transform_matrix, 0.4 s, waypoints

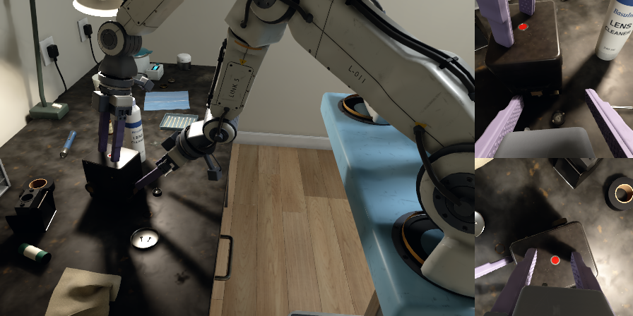R 831 -162 122, 17 20 -96, 76 -65 0, 44. L 743 -171 62, 68 -20 -71, -28 -96 0, 80. Camera 526 484 562, 2 -83 -56, -100 -6 5
right matrix: 0.627 0.760 0.172 0.831 0.733 -0.650 0.201 -0.162 0.265 0.000 -0.964 0.122; gripper: 0.044
left matrix: 0.680 -0.277 0.679 0.743 -0.196 -0.961 -0.197 -0.171 0.707 0.001 -0.707 0.062; gripper: 0.080

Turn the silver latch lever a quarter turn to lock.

right matrix: 0.628 0.760 0.169 0.829 0.733 -0.650 0.200 -0.163 0.261 -0.001 -0.965 0.114
left matrix: 0.680 -0.278 0.678 0.753 -0.196 -0.961 -0.197 -0.174 0.707 0.002 -0.708 0.060
